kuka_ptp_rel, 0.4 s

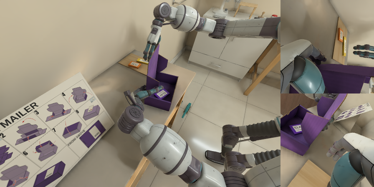R joints 84 46 -44 88 91 -81 -50, 787 -247 934, 6 -1 -100, 18 98 0, 102, tips 21 -3 153, 30 120 155, 6 120 154. L joints 60 25 -21 86 97 -82 55, 719 43 910, -53 -85 1, -67 42 61, 119, tips 22 14 152, 30 -129 154, 6 -130 155. Torso joints 417. Base. Camera 640 544 1416, 18 -65 -74, -96 -29 2

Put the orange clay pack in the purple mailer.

R: PTP_REL {A1 -0.64, A2 0.04, A3 0.07, A4 1.08, A5 -7.86, A6 5.95, A7 15.80}
R: GRIP(104.4)
R: SET_thumb({thumb_x 0.9, thumb_y -1.0, thumb_z 0.0})
R: SET_index({index_x 0.0, index_y 1.0, index_z 0.0})
R: SET_middle({middle_x 0.0, middle_y 1.5, middle_z 0.0})
